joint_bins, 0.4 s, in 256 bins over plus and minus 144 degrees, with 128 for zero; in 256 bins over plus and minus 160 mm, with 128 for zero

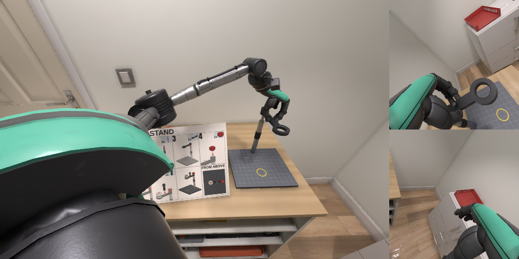R joints 31 94 -1 132 86 -80 43, 386 -299 388, 0 0 -100, 100 0 0, 96, tips 15 -12 123, 21 106 124, 4 106 125, -13 107 122, -28 104 102. L joints 70 52 -54 81 81 -68 -8, 600 261 265, -2 -4 -100, -85 52 -1, 17, tips 15 -29 124, 23 -60 125, 6 -61 125, -10 -43 55, -22 -41 51. Torso joints 322. Base. Head 52 36. Camera 78 69 592, 47 63 -61, 78 -62 -4

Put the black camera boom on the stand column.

126 128 130 128 128 128 128 255 128 128 128 128 128 128 128 128 128 128 128 128 128 128 128 126 128 128 128 128 130 127 5 128 128 128 128 128 128 128 128 128 128 128 128 128 128 128 128 128 128 128 128 128
